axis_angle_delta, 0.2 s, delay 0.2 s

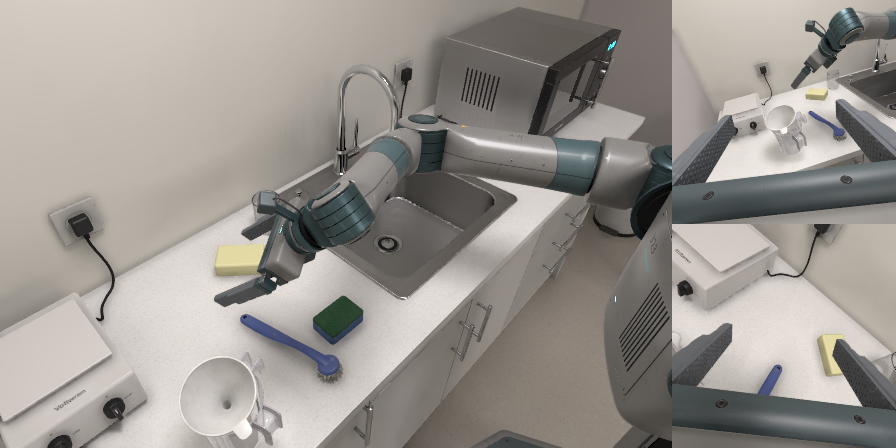R 746 73 1139, 75 -2 -67, 13 -97 18, 128. L 403 421 1279, 79 -58 -22, -60 -80 -6, 128. Camera 407 529 1703, 25 -71 -66, -94 -33 0

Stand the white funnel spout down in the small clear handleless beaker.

right position: -5.7 10.3 -0.6; rotation: -0.40 0.11 0.91 7.5
left position: 0.0 0.0 0.0
